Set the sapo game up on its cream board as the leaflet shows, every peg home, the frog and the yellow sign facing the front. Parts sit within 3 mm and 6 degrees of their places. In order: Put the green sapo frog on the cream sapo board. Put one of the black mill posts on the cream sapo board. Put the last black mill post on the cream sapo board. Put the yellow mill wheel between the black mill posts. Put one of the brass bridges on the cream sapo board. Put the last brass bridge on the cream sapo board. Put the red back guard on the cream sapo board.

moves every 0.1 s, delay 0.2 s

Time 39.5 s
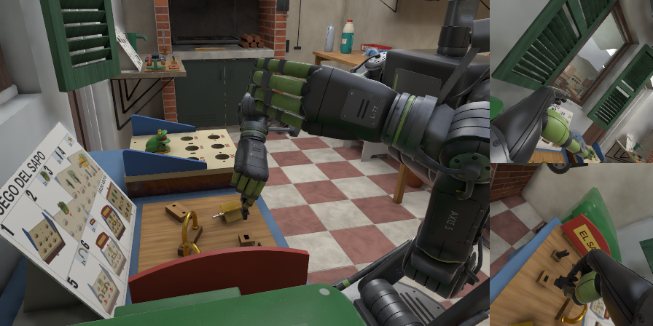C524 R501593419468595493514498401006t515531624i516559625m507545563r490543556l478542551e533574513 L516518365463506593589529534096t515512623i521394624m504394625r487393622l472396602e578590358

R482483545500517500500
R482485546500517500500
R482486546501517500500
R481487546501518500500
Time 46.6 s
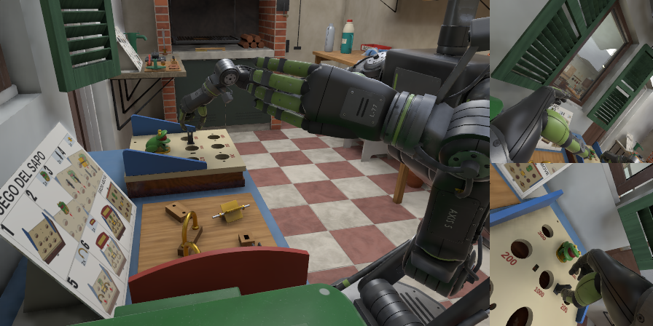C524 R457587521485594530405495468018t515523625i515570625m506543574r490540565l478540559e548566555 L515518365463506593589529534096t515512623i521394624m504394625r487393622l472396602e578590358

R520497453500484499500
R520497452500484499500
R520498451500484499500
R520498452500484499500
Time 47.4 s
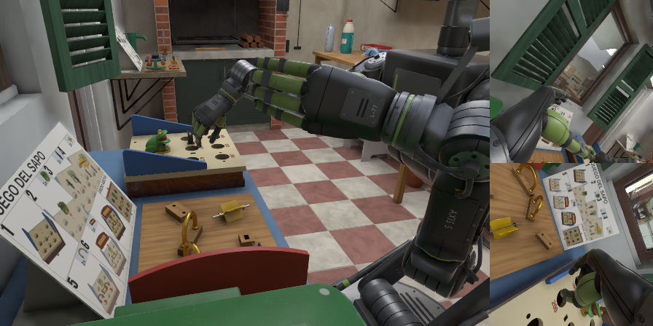C524 R474585479473594521431497428018t515523625i515570625m506543574r490540566l478539560e541569545 L515518365463506593589529534096t515512623i521394624m504394625r487393622l472396602e578590358

R520501453500484500500
R520501453500484500500
R520502453500484499500
R520503453500484499500
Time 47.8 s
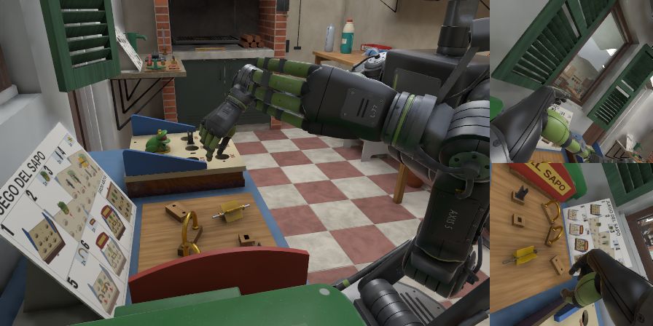C524 R482585457469594514451497413018t515523625i515570625m506543574r490540566l478539560e537571535 L515518365463506593589529534096t515512623i521394624m504394625r487393622l472396602e578590358

R520503453499484500500
R519504454499484500500
R519505453500484499500
R520506453500484499500
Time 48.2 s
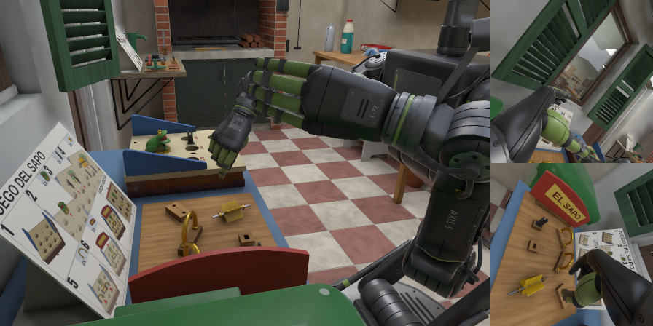C524 R490587436467594507473498404018t515523625i515570625m506543574r490540566l478539560e533572522 L515518365463506593589529534096t515512623i521394624m504394625r487393622l472396602e578590358

R520506454499484500500
R519508455500484500500
R519511455500484500500
R518514458499486500500e503499468
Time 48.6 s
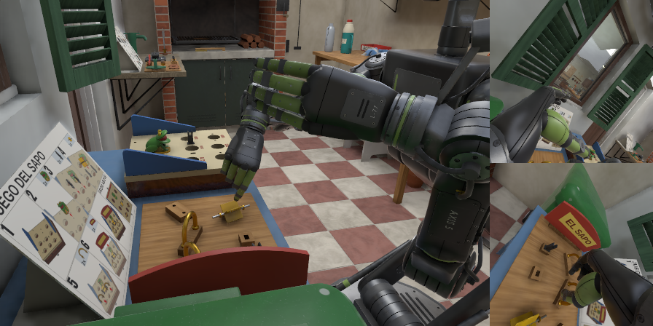C524 R500590413467595498500498400018t515523625i515570625m506543574r490540566l478539560e532572503 L516518365463506593589529534096t515512623i521394624m504394625r487393622l472396602e578590358

R516517464499488500500
R511517473499490500500
R507518485500494500500
R504513494500497500500
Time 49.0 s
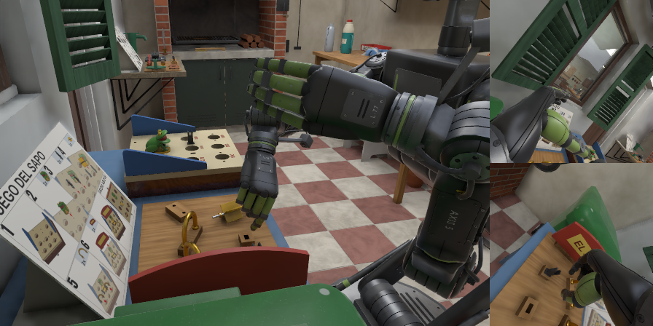C524 R506596396468595493518499402018t515523625i515570625m506543574r490540566l478539560e533572493 L516518365463506593589529534096t515512623i521394624m504394625r487393622l472396602e578590358

R502506499
R501500501499500500500
hold
R500498501
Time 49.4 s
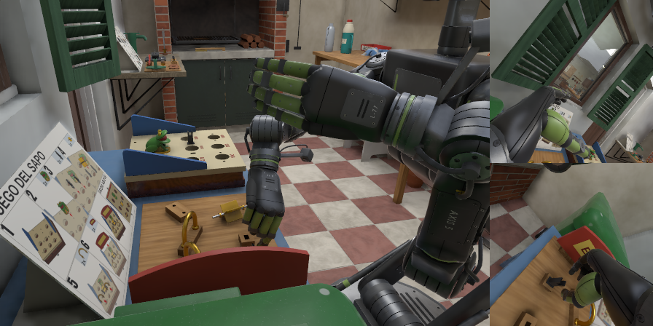C524 R508602391469595491524499403018t515523625i515570625m506543574r490540566l478539560e534574489 L515518365463506593589529534096t515512623i521394624m504394625r487393622l472396602e578590358

R500504501
R500515501
R500521502
R500518502499501500500
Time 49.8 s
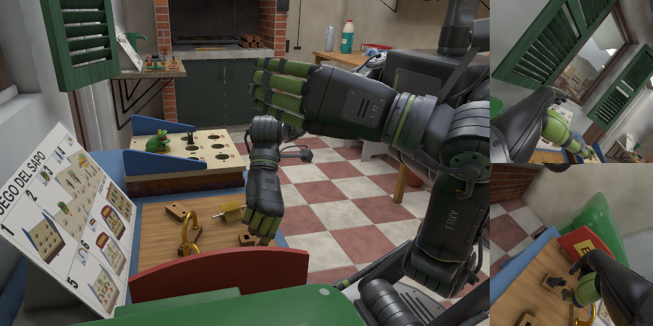C524 R508602391469595491524498403018t515523625i515570625m506543574r490540566l478539560e535575489 L516518365463506593589529534096t515512623i521394624m504394625r487393622l472396602e578590358

R501511501
R501504501500500500500
hold
hold
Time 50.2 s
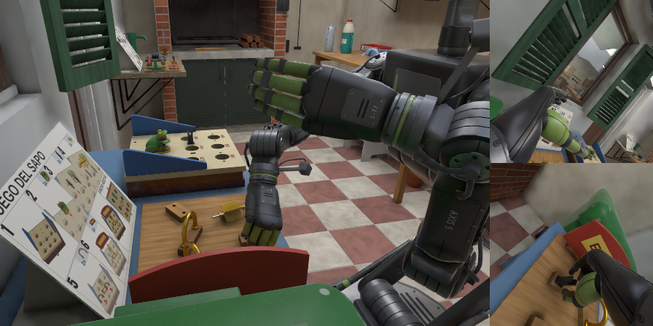C524 R507610391469595490523497403018t515523625i515570625m506543574r490540566l478539560e536578490 L515518365463506593589529534096t515512623i521394624m504394625r487393622l472396602e578590358

R501499501t500506500i500495500
hold
Rt500506500i500495500
Rt500506500i500495500
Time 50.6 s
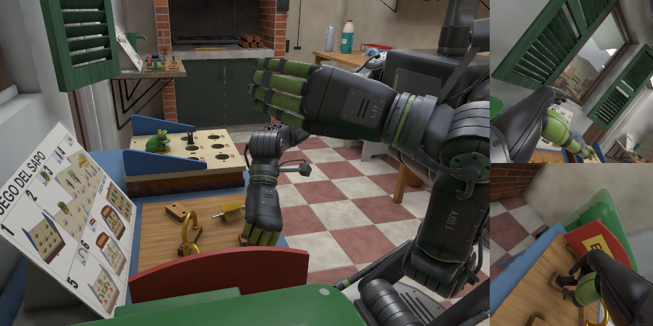C524 R507610391469595490523498403015t515526625i515568625m506543574r490540566l478539560e536578490 L516518365463506593589529534096t515512623i521394624m504394625r487393622l472396602e578590358

Rt500505500i500495500
Rt500505500i500495500
Rt500506500i500494500
Rt500506500i500495500
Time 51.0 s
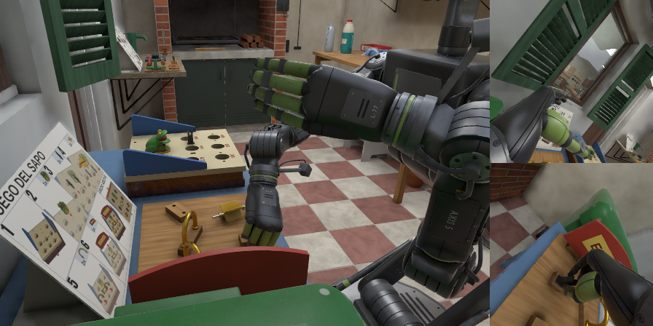C524 R507610391469595490523498403005t515533625i516562626m506543574r490540566l478539560e536578490 L516518365463506593589529534096t515512623i521394624m504394625r487393622l472396602e578590358

Rt500501500i501494500
Rt501505498i501495498l500500499
Rt501509496i502491496m500500498r500500498l501501498
Rt501514495i502489495m500500497r500500497l501500497
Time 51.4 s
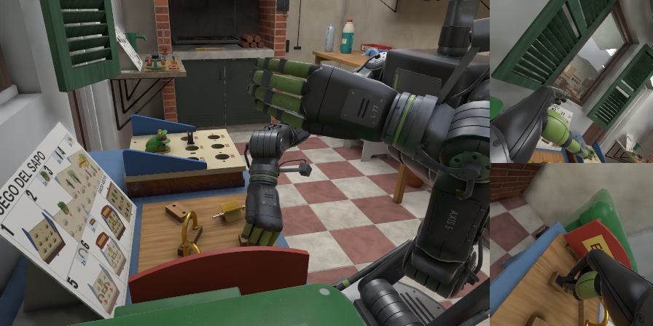C524 R507610391469595490523498403001t515535625i516558626m506543574r490540566l478539560e536578490 L516518365463506593589529534096t515512623i521394624m504394625r487393622l472396602e578590358

Rl501501497
Rm500500497r500500497
Rm500500497r500500497l501500498
Rm500500497l500500498
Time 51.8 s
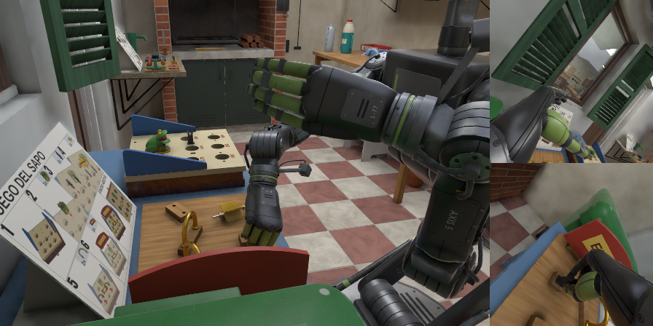C524 R507610391469595490523498403000t515536624i516558625m506543571r490540563l479540556e536578490 L515518365463506593589529534096t515512623i521394624m504394625r487393622l472396602e578590358

Rm500500497r500500497l500500498
hold
Rm500500497r500501497l500501498
R501498502
Rt502512496m500500497r500501498l500501498
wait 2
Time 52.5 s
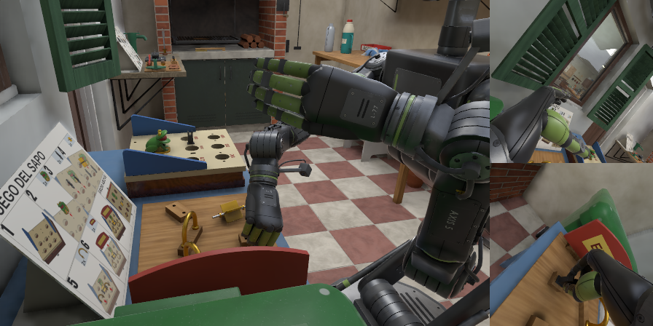C524 R507610392469595490523498403000t515536624i516558625m506544566r490541558l479541553e536578490 L516518365463506593589529534096t515512623i521394624m504394625r487393622l472396602e578590358

R501495501m500501498r499501499l500501499
R501491501
R500486501
R500482501
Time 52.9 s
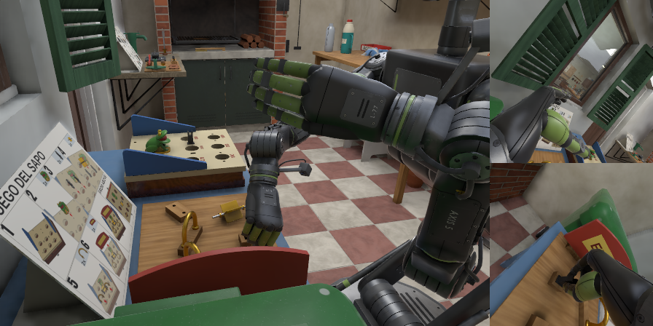C524 R507609392469595490523498403000t515536624i516558625m507544563r490542557l478541551e536578490 L515518365463506593589529534096t515512623i521394624m504394625r487393622l472396602e578590358

R501475501
R501470500
R501479500
R501492501
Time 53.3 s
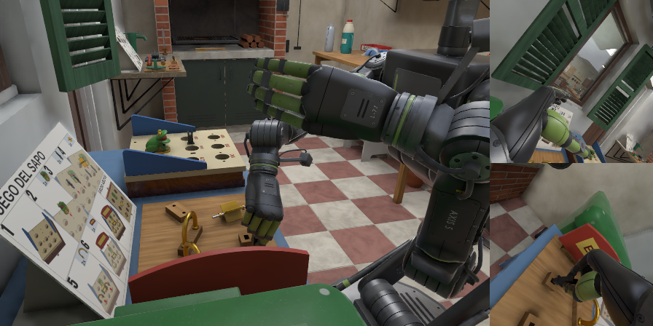C524 R507603392469595490523498403000t515536624i516558625m507545563r490542556l478542551e535575490 L515518365463506593589529534096t515512623i521394624m504394625r487393622l472396602e578590358

hold
hold
hold
R496492513
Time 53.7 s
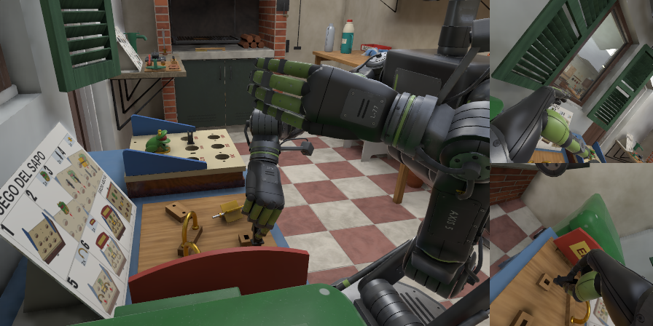C524 R507598392469595490524498403000t515536624i516558625m507545563r490542556l478542551e534573489 L515518365463506593589529534096t515512623i521394624m504394625r487393622l472396602e578590358

R490484526
R484480538
R482481546499501500500
R481482550
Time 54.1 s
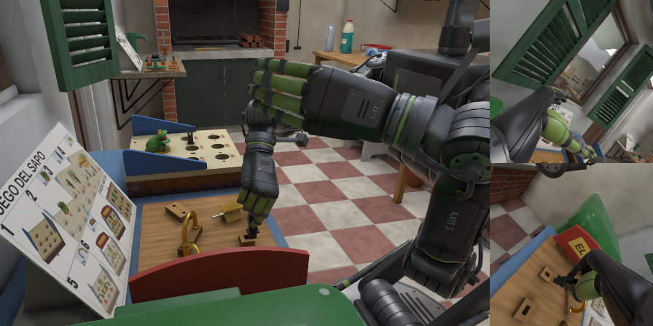C524 R505594399469595490524498403000t516536624i516558625m507545563r490542556l478542551e532572494 L516518365463506593589529534096t515512623i521394624m504394625r487393622l472396602e578590358

R481483550
R481484550
R481485550
R481486550500501500500
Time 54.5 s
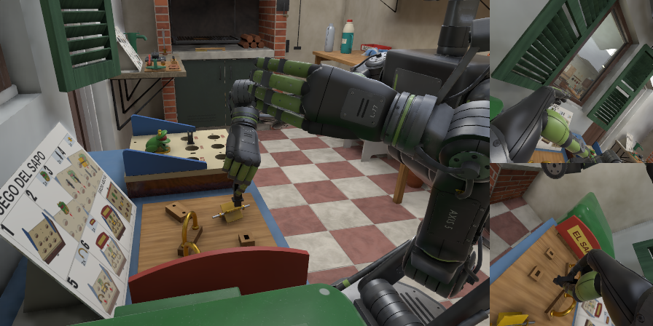C524 R496587420468594490523497403000t515536624i516558625m507545563r490542556l478542551e531571510 L516518365463506593589529534096t515512623i521394624m504394625r487393622l472396602e578590358

R480486550
R480487550e503489530
R480488550
R480489551500501500500
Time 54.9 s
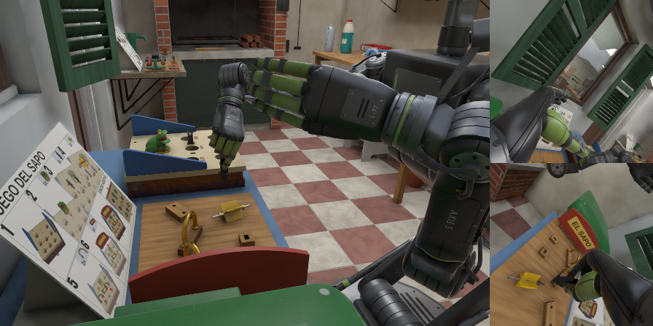C524 R487581442468594490522497402000t515536624i516558625m507545563r490542556l478542551e532568524 L516518365463506593589529534096t515512623i521394624m504394625r487393622l472396602e578590358

R481490551
R481491551
R480492551
R480494551500501500500
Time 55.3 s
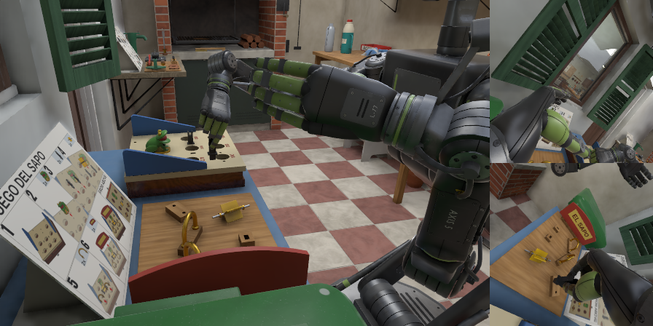C524 R478577464468594491521497402000t516536624i516558625m507545563r490542556l478542551e535564536 L515518365463506593589529534096t515512623i521394624m504394625r487393622l472396602e578590358

R480496551
R481499551
R481503550501501500500
R481509550
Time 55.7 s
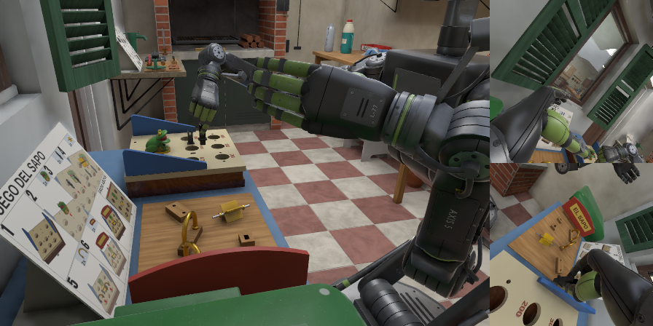C524 R469576486468594491520497402000t516536624i516558625m507545563r490542556l478542551e537561543 L515518365463506593589529534096t515512623i521394624m504394625r487393622l472396602e578590358

R482514547
R486520537500501501500
R491524526
R495522514
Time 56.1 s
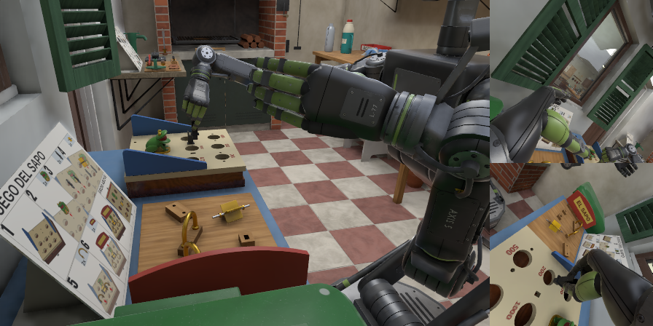C524 R460583509467594492519498402000t516536624i516558625m507545563r490542556l478542551e538557546 L515518365463506593589529534096t515512623i521394624m504394625r487393622l472396602e578590358

R498516505
R500508501
hold
hold
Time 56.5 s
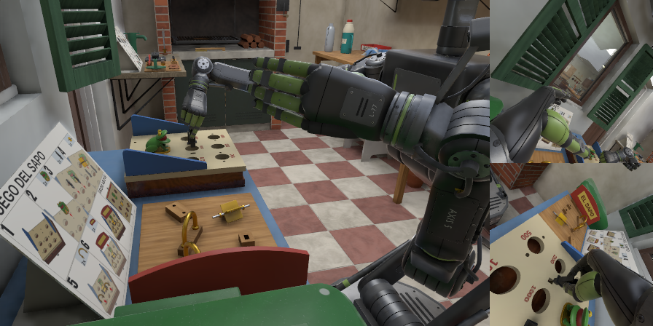C524 R458590513467594492518498402000t516536624i516558625m507545563r490542556l478542551e538559545 L515518365463506593589529534096t515512623i521394624m504394625r487393622l472396602e578590358

hold
hold
R502499499
R502499498
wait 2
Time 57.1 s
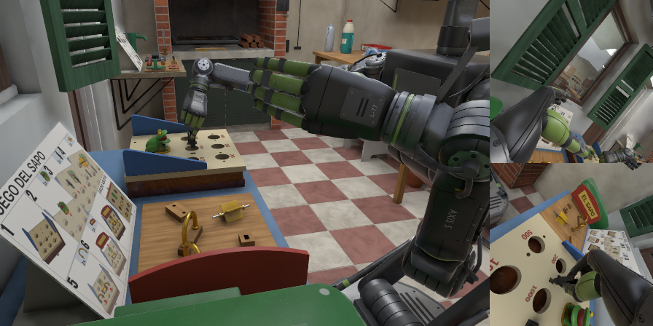C524 R458591513467594492518498402000t516536624i516558625m507545563r490542556l478542551e538560546 L515518365463506593589529534096t515512623i521394624m504394625r487393622l472396602e578590358

hold
R501505499499499500500
R501511498
R501510498
R501505499500500501500
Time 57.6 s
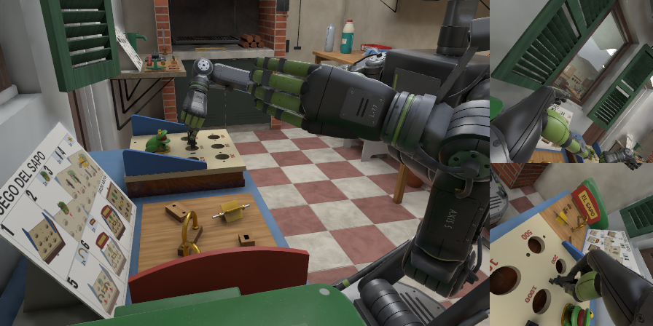C524 R458592512467594491519498402000t516536624i516558625m507545563r490542556l478542551e538561545 L515518365463506593589529534096t515512623i521394624m504394625r487393622l472396602e578590358

R501503500
R501503500
hold
hold
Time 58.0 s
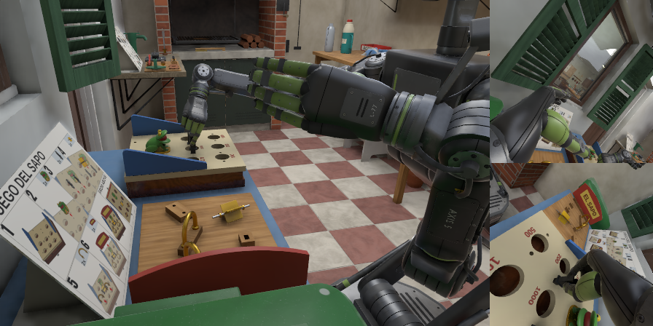C524 R458596512467594491519498402000t516536624i516558625m507545563r490542556l478542551e539562545 L515518365463506593589529534096t515512623i521394624m504394625r487393622l472396602e578590358

R501498500
hold
R501499500
R501502500e500498501
R501505500
R501505500
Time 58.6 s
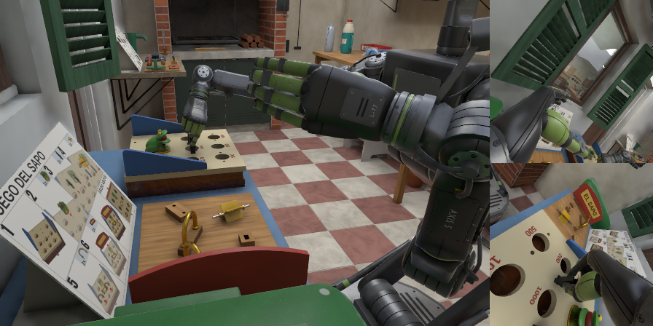C524 R458596512467594491519498402000t516536624i516558625m507545563r490542556l478542551e539562545 L515518365463506593589529534096t515512623i521394624m504394625r487393622l472396602e578590358

R501504500
R501501500
hold
R502499500
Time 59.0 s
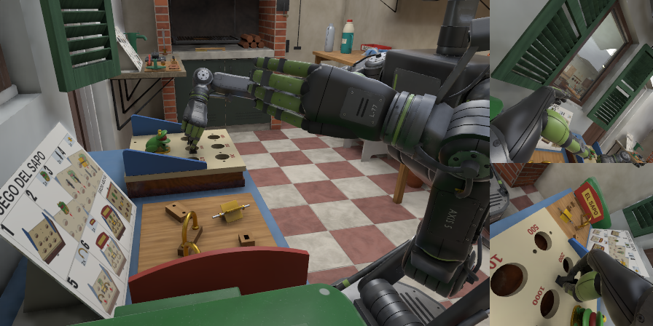C524 R458599512467594491519498402000t516536624i516558625m507545563r490542556l478542551e539562545 L515518365463506593589529534096t515512623i521394624m504394625r487393622l472396602e578590358

hold
R501499500t501509497i501492497r500501499
Rt500503499i500497499r500501500
Rt500499500i500501500r500499500
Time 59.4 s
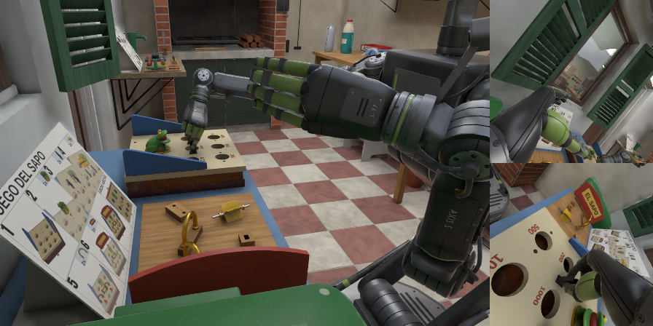C524 R458599512467594491519498402001t515536624i516559625m507545563r490543556l478542551e539563545 L515518365463506593589529534096t515512623i521394624m504394625r487393622l472396602e578590358

Rt500497500i500503500r500499500
Rt500495500i500505500
Rt500487500i499512500m500501504r500499504l501498502
Rt500489500i499509500m500499504l500499503
Rt500493500m500499508r500499507l501498506
Rm500499508l500500504
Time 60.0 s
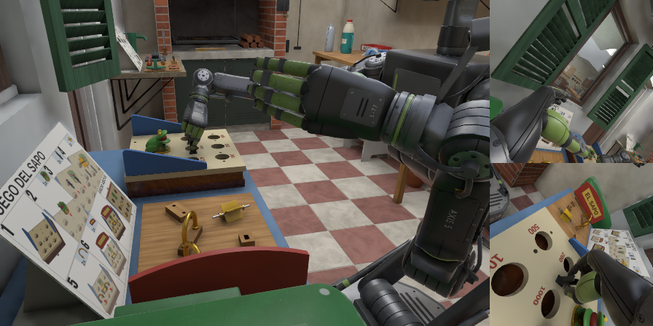C524 R458599512467594491519498402009t515530624i516565625m507545563r490541557l478541551e539563545 L515518365463506593589529534096t515512623i521394624m504394625r487393622l472396602e578590358

Rr500500504l500500502
R501496500m500500502r500500502l500500502
R501485500m500500501r500500502
R501473500r500500502
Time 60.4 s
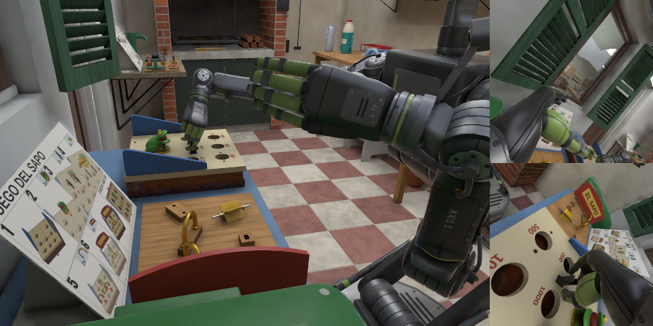C524 R458599512467594491519498402019t515523624i515571625m507544573r490540564l478540557e539562545 L515518365463506593589529534096t515512623i521394624m504394625r487393622l472396602e578590358

R501466499l500500501
R502467499
R502479500
R501492500l501499501
